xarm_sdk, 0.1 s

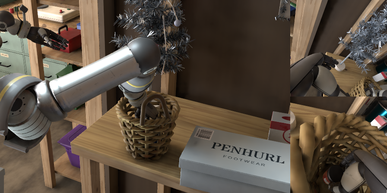R 545 -290 89, -3 24 -97, 56 -80 -22, 21, tips 13 16 104, 12 61 105, 5 37 56, -8 34 50, -18 34 45. L 524 49 342, -2 -93 -38, -95 -10 29, 81, tips 13 10 103, 18 -89 104, 3 -89 105, -11 -90 102, -24 -88 86. Camera -630 -897 915, 78 40 -47, 46 -89 1
right.set_servo_cartesian([545.1, -290.4, 88.6, -167.5, -6.0, 33.3])
right.set_gripper_position(218)
right.move_thumb(12.6, 15.8, 104.2)
right.move_index(12.3, 61.5, 105.2)
right.move_middle(5.2, 36.6, 55.5)
right.move_ring(-8.2, 34.5, 50.2)
right.move_little(-18.0, 34.1, 45.1)
left.set_servo_cartesian([524.1, 48.6, 342.3, 142.2, -61.5, -50.0])
left.set_gripper_position(850)
left.move_thumb(12.6, 10.3, 103.3)
left.move_index(17.7, -89.0, 104.3)
left.move_middle(3.3, -89.5, 105.3)
left.move_ring(-10.6, -90.1, 102.1)
left.move_little(-23.6, -87.9, 85.7)

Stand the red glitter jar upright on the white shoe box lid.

right.set_servo_cartesian([539.9, -299.7, 143.6, -167.5, -6.0, 33.8])
right.set_gripper_position(57)
right.move_thumb(12.7, 21.0, 103.4)
right.move_index(12.9, 56.3, 104.3)
right.move_middle(5.2, 36.6, 55.4)
right.move_ring(-8.4, 34.0, 50.2)
right.move_little(-17.5, 34.1, 45.5)
left.set_servo_cartesian([523.8, 48.7, 342.6, 142.3, -61.5, -50.1])
